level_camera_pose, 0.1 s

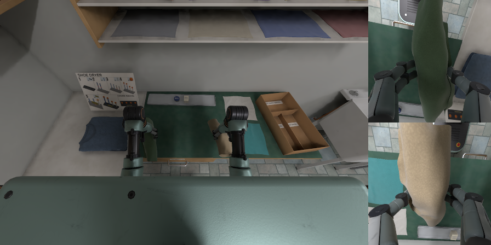R 220 668 287, -1 100 -1, -99 -1 -12, 56, tips 0 -43 145, 12 30 147, -12 31 147. L -210 668 285, 0 100 -1, -99 0 -13, 58, tips 0 43 145, 12 -35 147, -12 -31 147. Base. Head 0 60. Camera 860, 0 87 49, 100 0 0
R555667322499600499401499488056t500500500i500500500m500500500 L448667321500600499401500487058t500500500i500500500m500500500 B500500500 E500500

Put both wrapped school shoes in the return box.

R555667322499600500401499488041t500522496i500482495m500483496 L448667321500600499401500487044t500477496i500519496m500515496 B503494500 E499500
